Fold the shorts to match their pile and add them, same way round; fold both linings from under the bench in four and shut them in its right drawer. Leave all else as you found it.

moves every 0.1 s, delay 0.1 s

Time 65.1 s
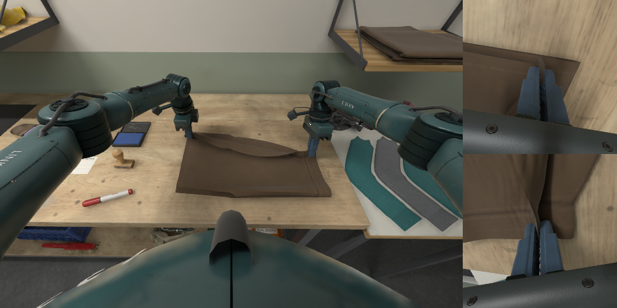C548 R569625360500595469496531595004e584556306 L457626385500600508502492600004e433553312 E500549

hold
hold
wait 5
R500501504503500500518 L500501504502500500518
R499502507505500500500 L500502508504500500500
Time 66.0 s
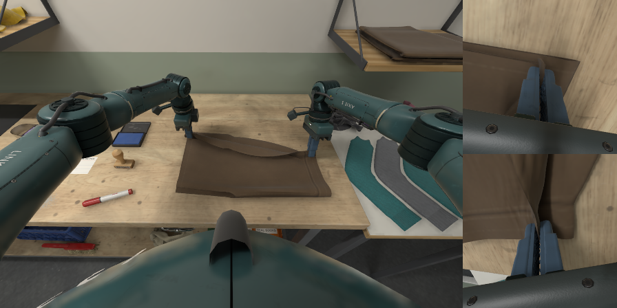C548 R569625360500596471497529596006e585556305 L457626386500600510502490600009e433553312 E500549

R500501505504500500500
R500500503502500500500 L500501503502500500500
R500501506503500500500 L500500506503500500500
R499501510505500500500 L500500510505500500500
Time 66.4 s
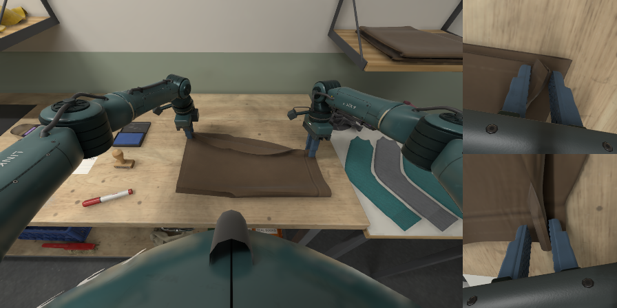C548 R569625362500597475497525597022e586556305 L457626388500599513502487599022e433553312 E500549

R500501512506500500500 L500501513507500500500
R500501513507500500500 L500501513507500500500
R500501513507500500500 L500500513507500500500
R500501513506500500500 L500500513507500500500
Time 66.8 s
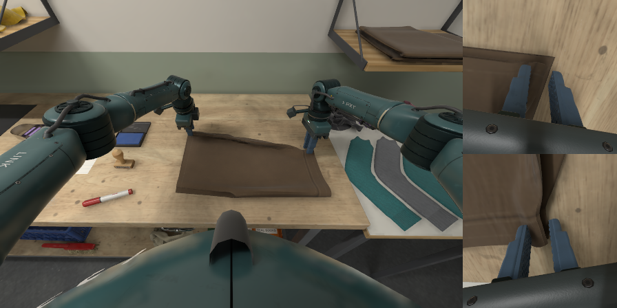C548 R568626367500599484497516599022e585555305 L457626393500597523502477597022e434554312 E500549

R500501513506500500500 L500500513507500500500
R500501512506500500500 L500500513507500500500
R500501507504500500500 L500500508
hold
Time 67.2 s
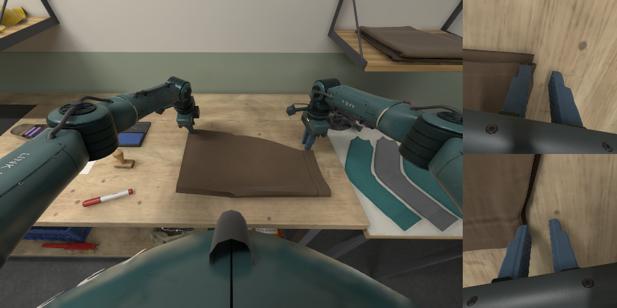C548 R569626373500600493497507600022e585555306 L457626398500595532502468595022e436555311 E500549

L500500501501500500500
hold
hold
hold
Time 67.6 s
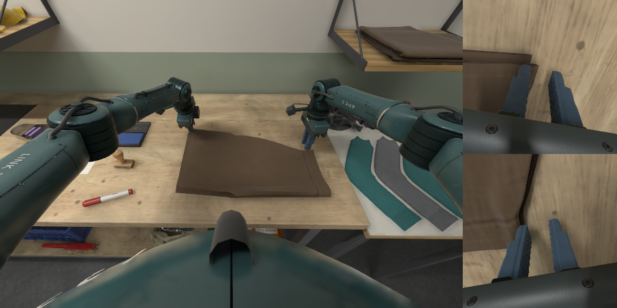C548 R568626373500600493497507600022e585555305 L457626399500594533502467594022e435555311 E500549

hold
R500492499502503500528 L501492496498497499528e495491501
R500484498504506500500 L502483491496494498500
R500481498505508500500 L502480489495493498500
R500483497504509500500 L503482489495493498500
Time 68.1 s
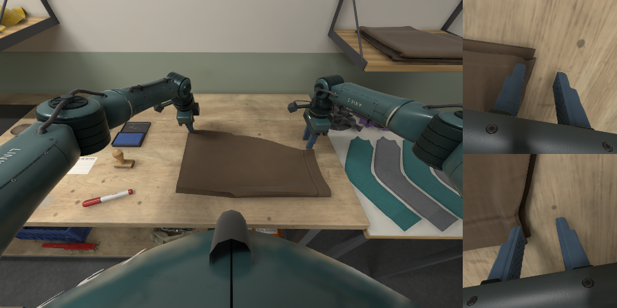C548 R568621372500600498504502600045e591553303 L458621396500596529494472596041e432551312 E500549

R500488498503512500500 L505487485496490498500
R500495497501516500500 L508494479497487498500
R500498496500518500500 L509497476497485498500
R501499496500518500500 L509497475497485498500
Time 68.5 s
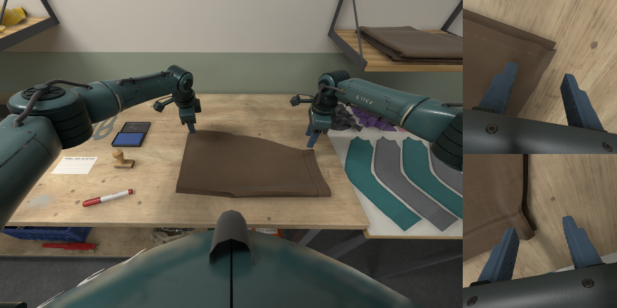C548 R569618371500600500526500596050e595551302 L461617387498597523476477594050e425547312 E500549

R501499497500517500500 L510497475497485498500e488492498
R500499497500517500500 L510496476497484498500e492491499
R500498497500518500500 L510496476497484498500
R500498496500518500500 L510497476497485498500
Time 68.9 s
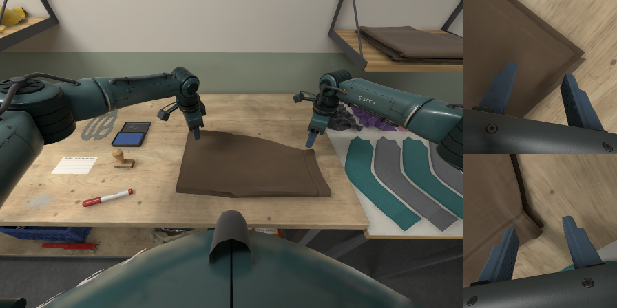C548 R569617369500600500551500586050e596551301 L465615377496598519454482587050e421544311 E500549

R500499496500517500500 L510497476497485498500
R500499496500517500500 L510496476497485498500
R500499496500517500500 L510496476497485498500
R501498497500517500500 L510497476497485498500
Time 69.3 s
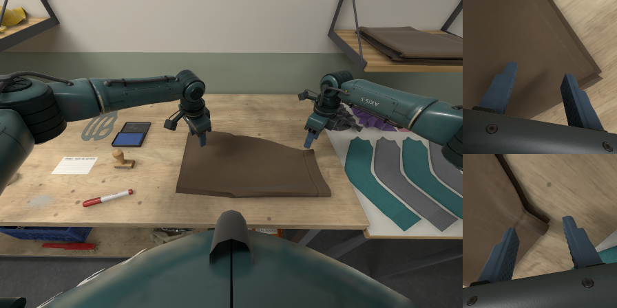C548 R569617367500600500572500570050e598551300 L470614366496599514435487575050e418543310 E500549

R501498497500518500500 L510497476497485498500e496495499
R500498496500518500500e504497498 L510497476497485498500
R500498496500517500500 L511496476497485498500
R500498497500517500500 L511496476497485498500
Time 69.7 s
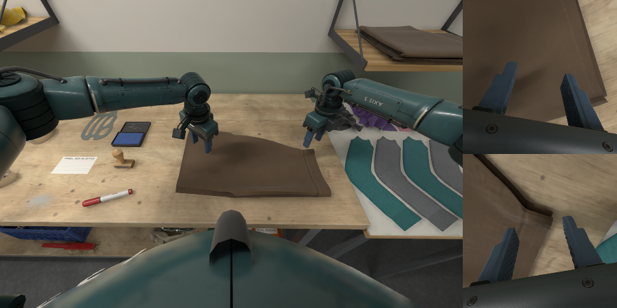C548 R569616366500600500588500548050e599550299 L475612355496600509419492559050e417541310 E500549

R500499497500518500500 L510497476497485498500
R501499497500518500500 L511497476497484498500
R501499496500517500500 L511497475497484498500
R500499496500517500500 L511497475497485498500
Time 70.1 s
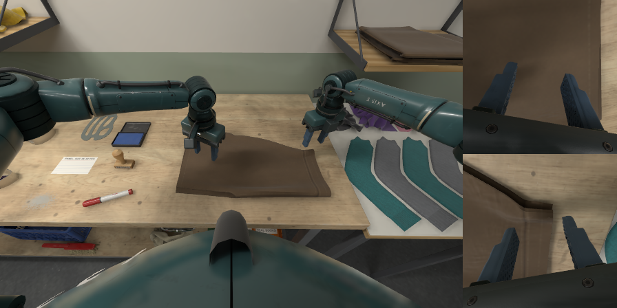C548 R569615365500600500597500523050e601550298 L479611345498600504408496538050e416541309 E500549

R500498496500518500500 L510496476498485498500
R500498497500517500500 L510496478498486498500
R500499498500510500500 L506498486498492499500
hold
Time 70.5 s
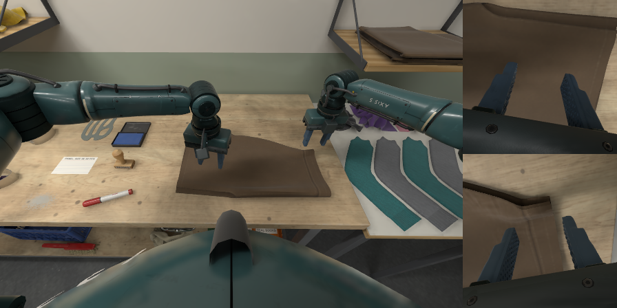C548 R569614363500600500600500501050e602550297 L483609336500600501402500521050e415541309 E500549

hold
hold
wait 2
R499500500 B499498501
R498500500 B499497501
